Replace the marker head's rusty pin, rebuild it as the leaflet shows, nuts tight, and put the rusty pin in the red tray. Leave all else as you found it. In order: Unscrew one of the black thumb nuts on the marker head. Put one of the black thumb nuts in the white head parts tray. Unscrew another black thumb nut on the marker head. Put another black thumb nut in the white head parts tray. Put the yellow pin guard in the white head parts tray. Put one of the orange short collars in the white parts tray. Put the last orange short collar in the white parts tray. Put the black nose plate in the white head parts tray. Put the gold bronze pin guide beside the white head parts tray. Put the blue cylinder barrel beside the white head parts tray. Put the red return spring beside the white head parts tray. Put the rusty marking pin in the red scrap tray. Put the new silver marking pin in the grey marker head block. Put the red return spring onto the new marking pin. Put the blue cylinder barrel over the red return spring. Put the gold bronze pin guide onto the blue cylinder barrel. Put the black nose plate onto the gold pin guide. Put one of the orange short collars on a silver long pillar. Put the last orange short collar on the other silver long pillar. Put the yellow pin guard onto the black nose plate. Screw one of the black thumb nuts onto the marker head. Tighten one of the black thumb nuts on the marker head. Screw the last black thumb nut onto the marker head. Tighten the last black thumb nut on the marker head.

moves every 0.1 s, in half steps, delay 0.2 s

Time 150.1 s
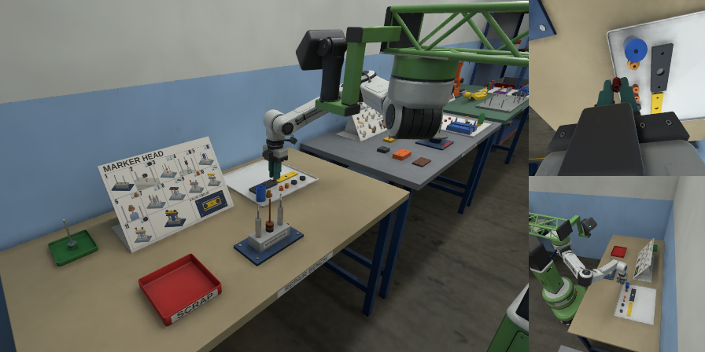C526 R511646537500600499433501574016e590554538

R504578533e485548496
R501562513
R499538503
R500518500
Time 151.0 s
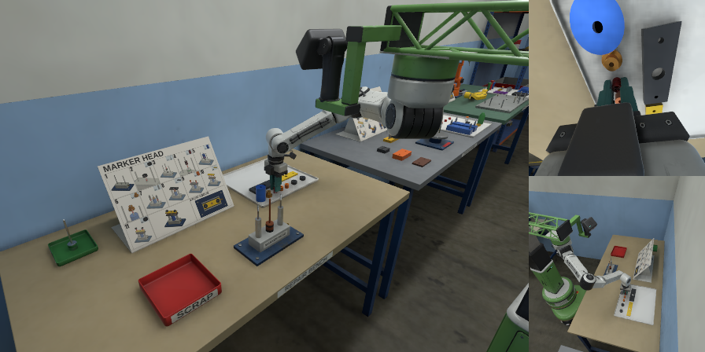C526 R512664546500600500433500574016e588566537

hold
hold
hold
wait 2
R500488500
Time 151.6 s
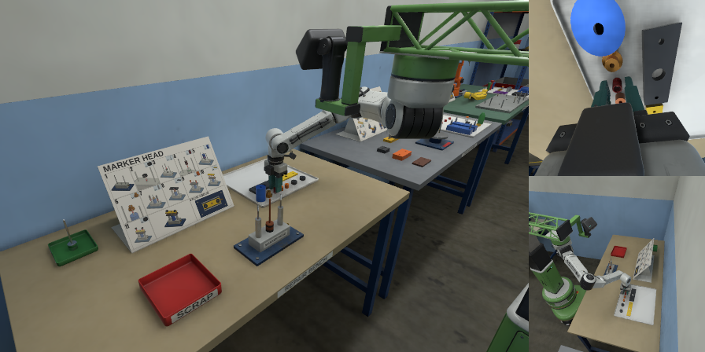C526 R512664546500600500433500574033e588566537

R500472500
R500448491
R499426474e511448506
R495416450e509442505
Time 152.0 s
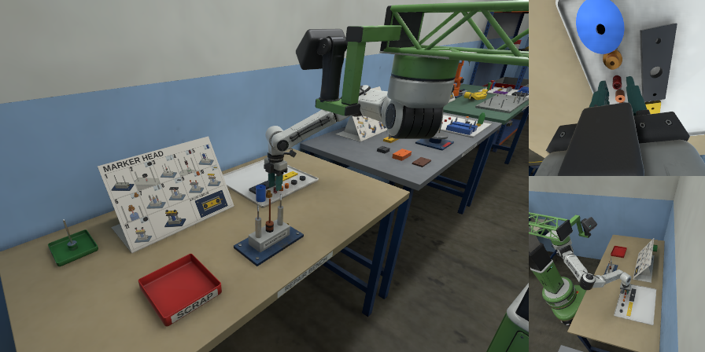C526 R512658545500600500433500574033e589563537

R492422427e503446503
R491432410
R492440403
R490446399
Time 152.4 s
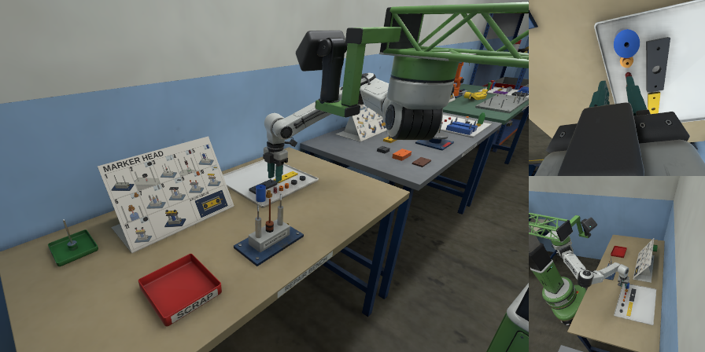C526 R510642531500600500433500574033e590552538

R489452397
R489456396e465476496
R490458393e458474495
R489462391e451478493
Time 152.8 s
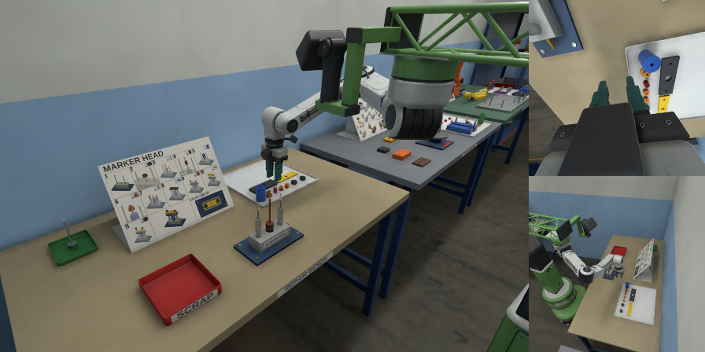C526 R508630507500600500433500574033e585546537

R489466391e446484491
R490468393e440488487
R489470391e428490480
R491478390e425496479
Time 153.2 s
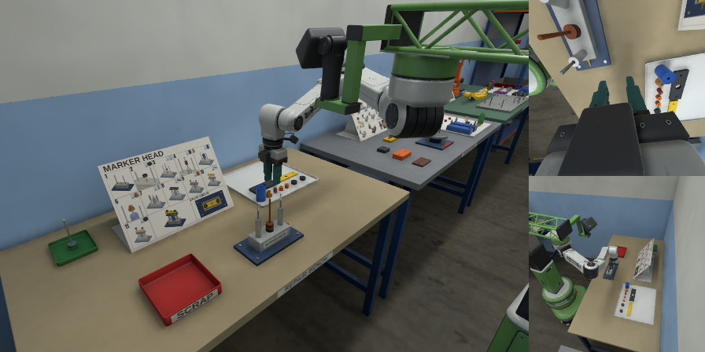C526 R506624487500600500433500574033e573542535

R490486395e420498472
R493502416
R494518448
R498532477
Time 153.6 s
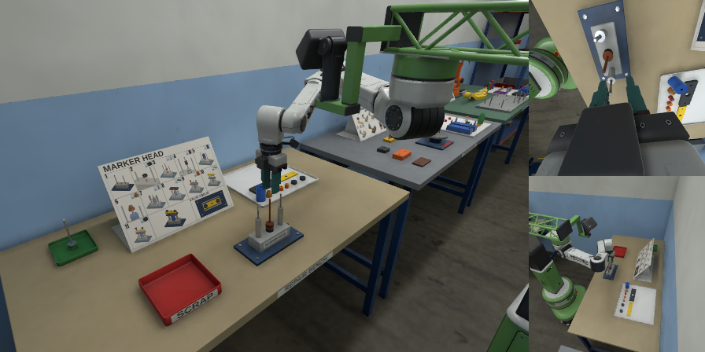C526 R504622465500600500433500574033e557542530

R499540492
R499532498
hold
R501502502
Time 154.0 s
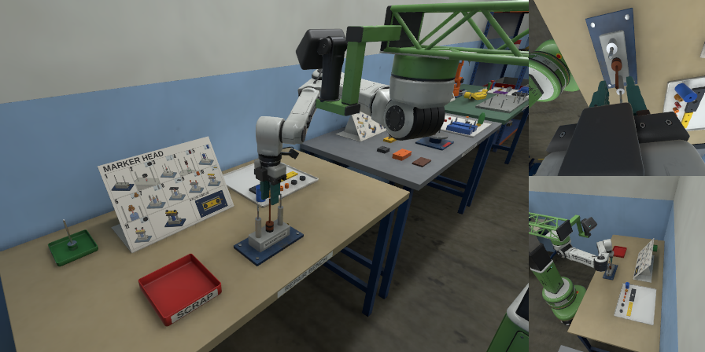C526 R503629463500600500433500574033e554548529

hold
hold
R500500500500500500467
hold
hold
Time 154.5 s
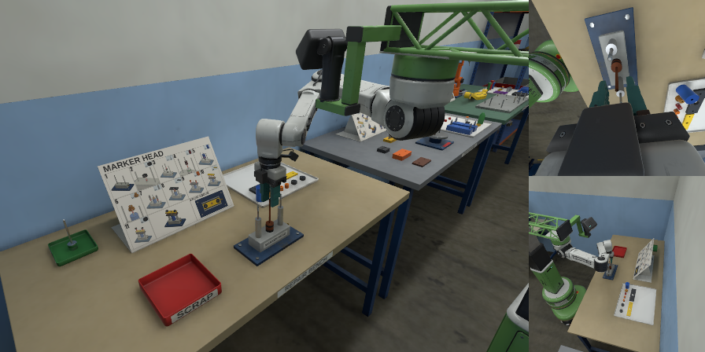C526 R503629463500600500433500574033e554548529

hold
hold
hold
hold
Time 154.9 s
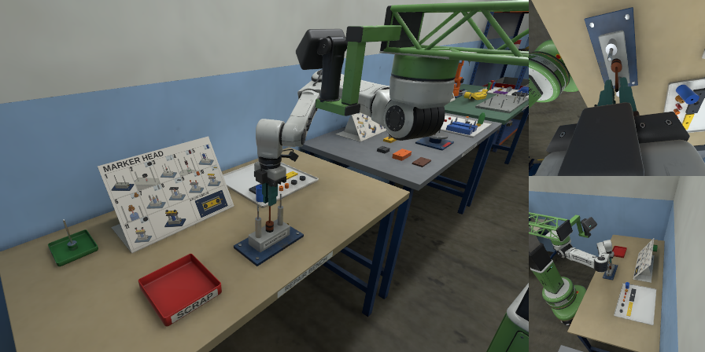C526 R503629463500600500433500574006e554548529

hold
R502496499
R500484500
R498470501
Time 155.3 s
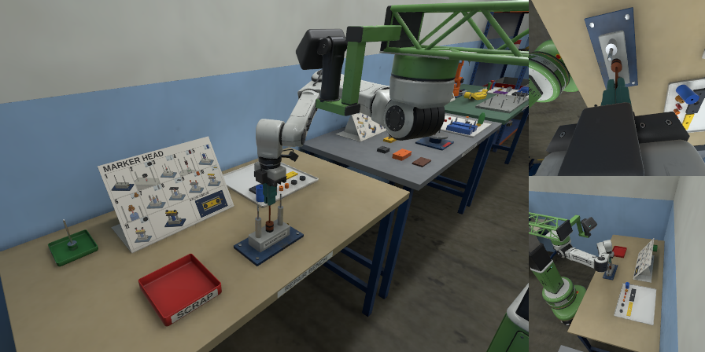C526 R503629463500600500433500574005e554548529

R490468507
R479472516
R458482519e491480495
R443490514
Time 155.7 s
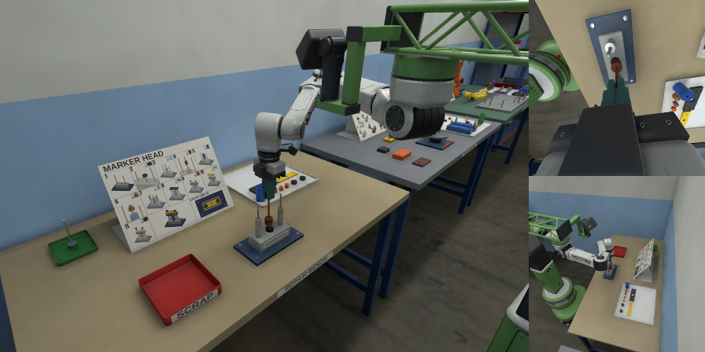C526 R501623465500600500433500574005e555545529

R435496501
R434498484
R440500463
R445502446
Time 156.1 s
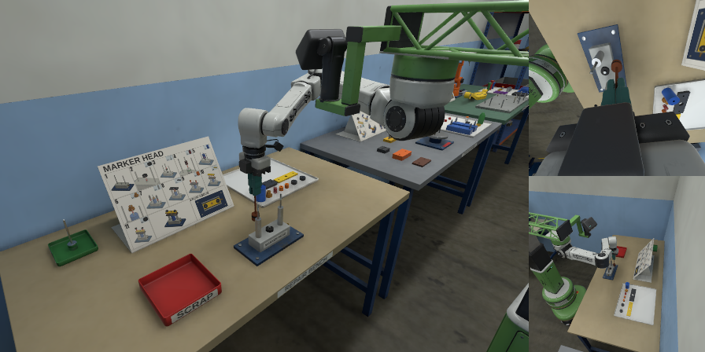C526 R487622464501600500433501574005e547544525

R443504431e430510450
R438506420e421510436
R436508415e423512431
R435508413e427512425
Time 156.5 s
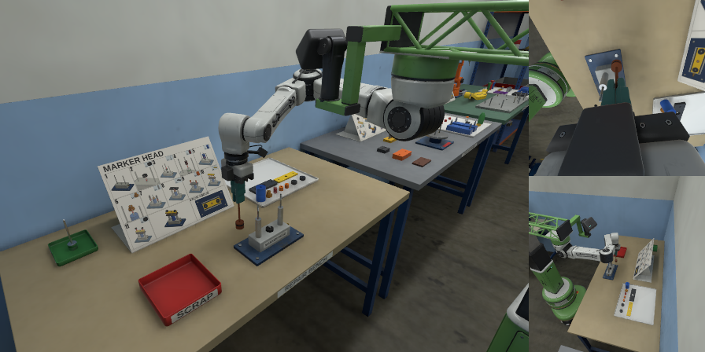C526 R476623451501600500433500574005e532546514

R433510414e432512421
R433512414
R434514416
R436516415
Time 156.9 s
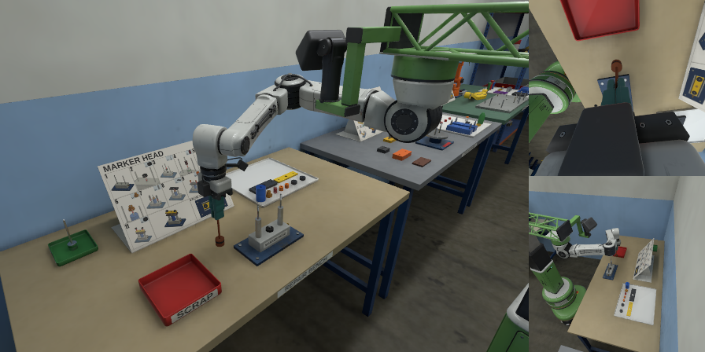C526 R460626431501600500433501574005e517550497

R437518418e455522408
R442522423e461520408
R456526445e476518432
R475530468e488522459
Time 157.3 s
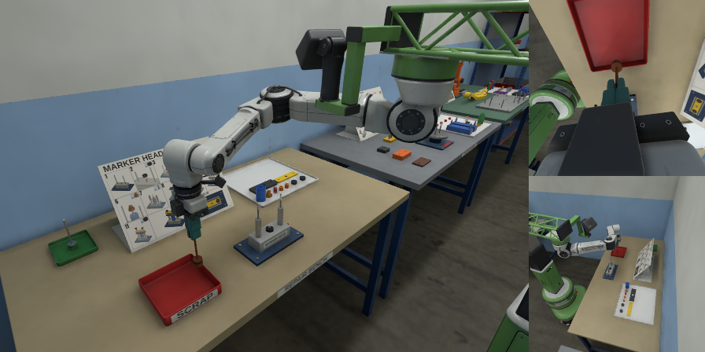C526 R448629416501600500433501574005e507555477

R488542488e495524478
R497552497
R500544500
R503532501
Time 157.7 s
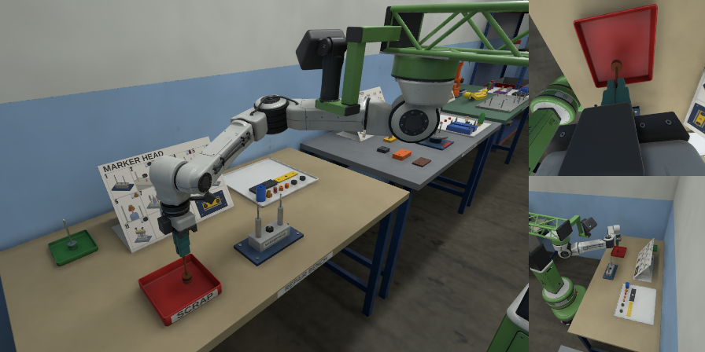C526 R445640411500600500433500574005e505560470

R502516499
hold
hold
hold
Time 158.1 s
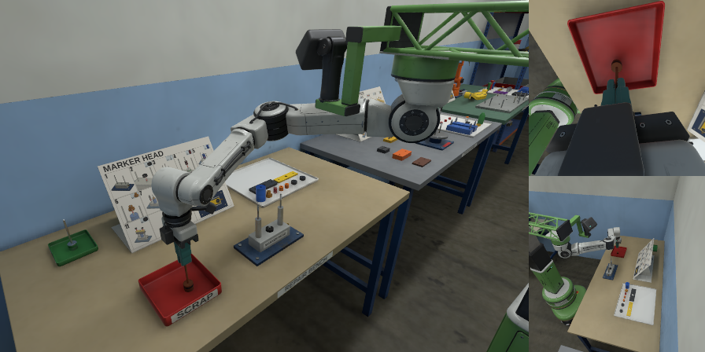C526 R445643411500600500433500574005e505563469

R501500502500500500517
hold
hold
R500500500
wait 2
R500490500
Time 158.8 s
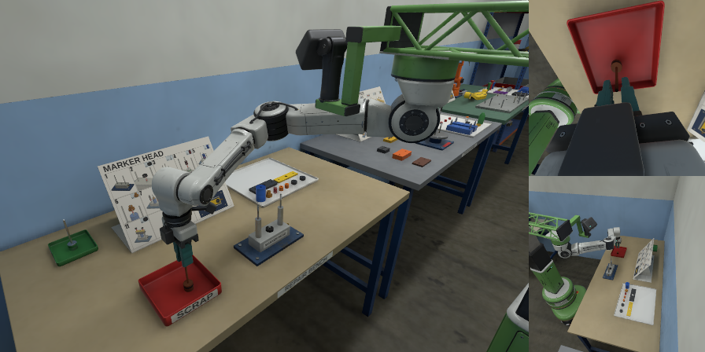C526 R445643412500600500433500574022e505563470

R500476500
R499462503
R495456509e502470510
R485456524e504470514
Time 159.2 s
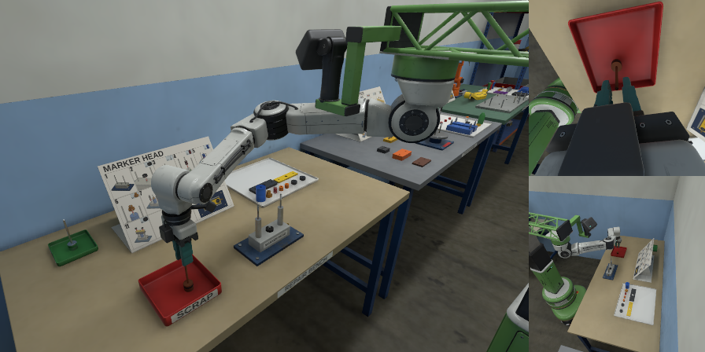C526 R445640412500600500433500574022e505561470

R469462549e505478517
R457470570500500500500e506490519
R451478583e505488515
R450488585
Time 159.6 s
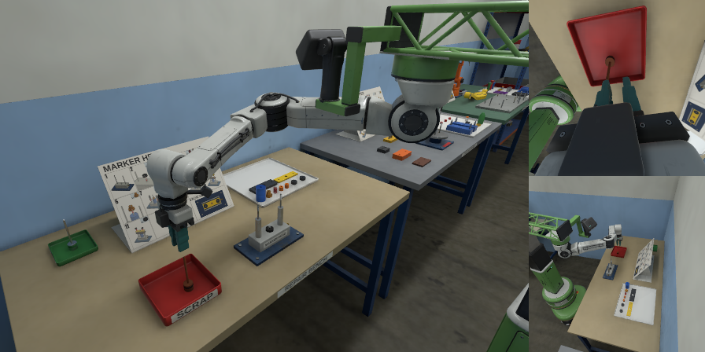C526 R440631419500600500433500574022e506556474

R449496582
R458508567
R472516545
R488516523
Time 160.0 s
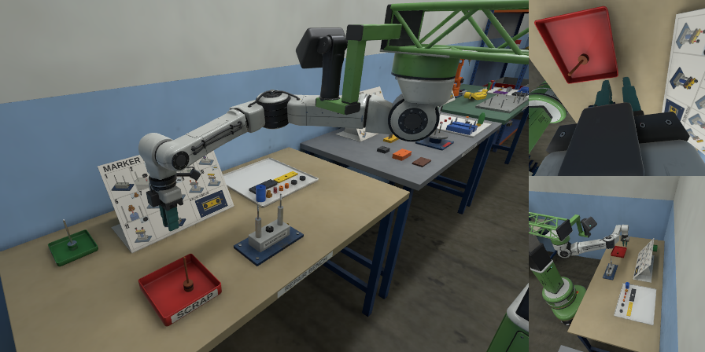C526 R430629436500600500433501574022e506557474

R495508509
hold
hold
hold
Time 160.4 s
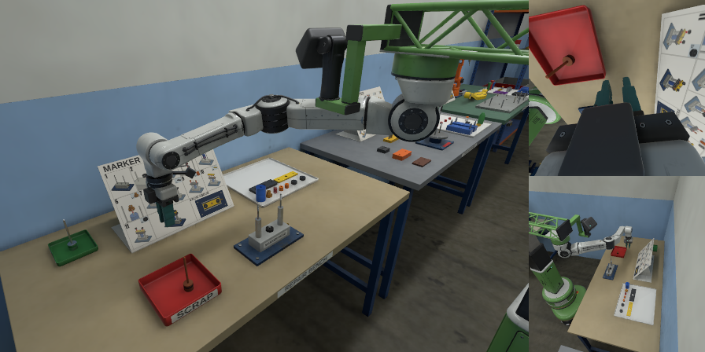C526 R427632441500600500433500574022e506559473

hold
R503500501
B500501500
R503498501
R503498501 B500502500
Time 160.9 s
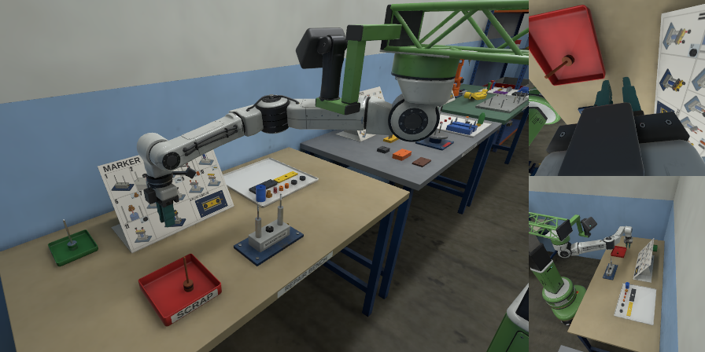C526 R427632441500600500433500574022e506559474

R506498504 B500503500
R503500503 B500503500
R506500504 B500503500
R507500506 B500503500
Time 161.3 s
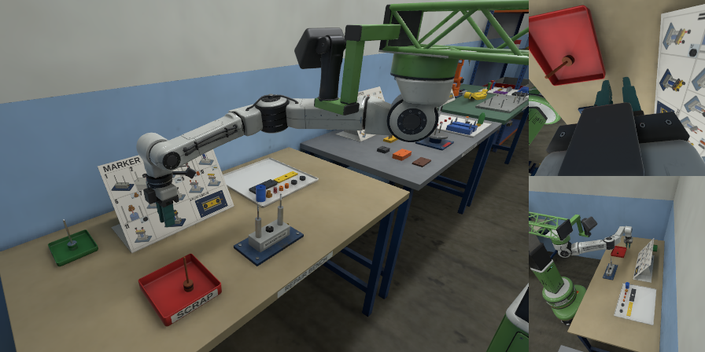C526 R427632441500600500433500574022e505559474

R508500508 B500504500
R509498505 B500505500
R509498505 B500505500
R510498507e504490514 B499505500
